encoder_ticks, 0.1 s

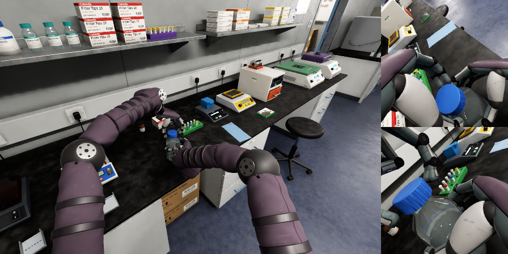R joints -19 65 15 79 28 -39 27, 775 191 91, 51 79 -34, 84 -54 0, 68, tips 15 -1 140, 21 81 141, 4 83 141, -12 85 136, -28 80 121. L joints 17 52 45 57 -32 58 -36, 771 185 171, 0 0 -100, -63 78 0, 62, tips 15 -2 140, 24 -80 141, 6 -80 140, -9 -33 65, -23 -33 57. Torso joints 461. Camera 62 11 722, 81 9 -58, 11 -99 0
1830,2782,2216,2952,2369,1607,2351,68,15,-1,140,21,81,141,4,83,141,-12,85,136,-28,80,121,2242,2637,2558,2696,1685,2709,1635,62,15,-2,140,24,-80,141,6,-80,140,-9,-33,65,-23,-33,57,461

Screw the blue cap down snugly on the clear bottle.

1830,2783,2216,2951,2367,1606,2352,54,13,28,138,20,65,138,4,72,139,-13,80,135,-28,77,121,2238,2625,2542,2714,1681,2691,1665,60,15,-4,140,24,-80,141,6,-80,140,-9,-32,70,-22,-32,61,461
